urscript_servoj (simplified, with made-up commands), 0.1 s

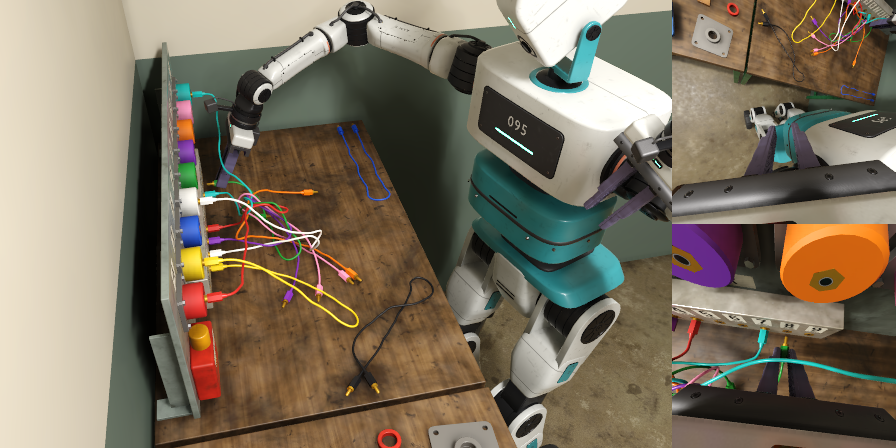R joints 104 71 -117 85 82 -56 36, 553 -516 69, 38 -12 -92, -30 -95 0, 14. L joints 134 86 -69 138 154 -101 77, 164 221 339, 3 -41 -91, 4 -91 41, 28. Torso joints 385. Base. Camera 896 660 953, -37 -66 -65, -87 49 0
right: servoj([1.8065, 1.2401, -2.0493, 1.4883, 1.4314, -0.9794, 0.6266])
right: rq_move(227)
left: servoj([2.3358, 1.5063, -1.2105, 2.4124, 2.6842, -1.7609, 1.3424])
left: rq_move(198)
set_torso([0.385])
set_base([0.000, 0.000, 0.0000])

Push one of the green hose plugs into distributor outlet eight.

right: servoj([1.7933, 1.2150, -2.0429, 1.4450, 1.4486, -0.9715, 0.6068])
right: rq_move(255)
